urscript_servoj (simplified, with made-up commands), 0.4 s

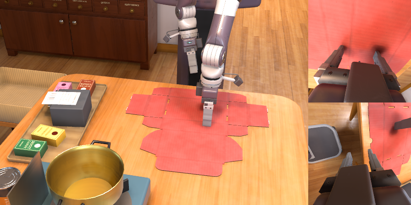R joints -33 32 55 108 1 -37 -60, 312 -31 57, 32 20 -92, 94 0 33, 50. L joints -18 78 12 51 0 39 -76, 553 30 16, 1 -1 -100, -100 6 -1, 93. Torso joints 752. Base. Camera 1646 -13 789, -82 -11 -56, -13 99 -1
right: servoj([-0.5689, 0.5538, 0.9599, 1.8763, 0.0147, -0.6403, -1.0529])
right: rq_move(119)
left: servoj([-0.3115, 1.3571, 0.2011, 0.8913, 0.0032, 0.6809, -1.3212])
left: rq_move(2)
set_torso([0.752])
set_base([0.000, 0.000, 0.0000])

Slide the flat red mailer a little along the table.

right: servoj([-0.5685, 0.5512, 0.9583, 1.8783, 0.0150, -0.6376, -1.0535])
left: servoj([-0.3368, 1.1456, 0.3801, 1.1692, 0.0034, 0.4402, -1.2522])
left: rq_move(0)
set_base([0.000, 0.000, 0.0001])
